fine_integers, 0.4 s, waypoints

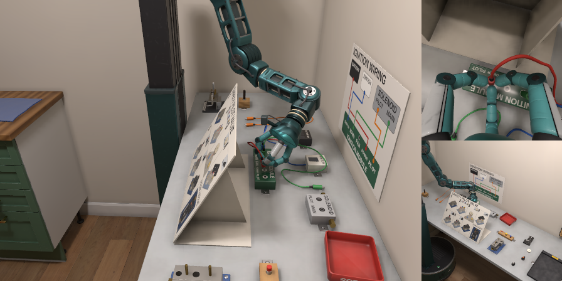R 238 -347 907, -55 -17 -82, 14 95 -29, 12, tips 0 -16 136, 13 8 136, -11 6 136. Base. Camera 161 -1221 1490, -8 86 -50, 100 8 -3
23783,-34689,90741,-2864,-25443,3220,1217,0,-1554,13606,1323,764,13586,-1069,617,13587,0,0,0

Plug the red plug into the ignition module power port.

23864,-34744,89822,-2898,-25620,3191,0,0,-1053,13302,731,168,13082,-1071,661,13621,-2,0,-2
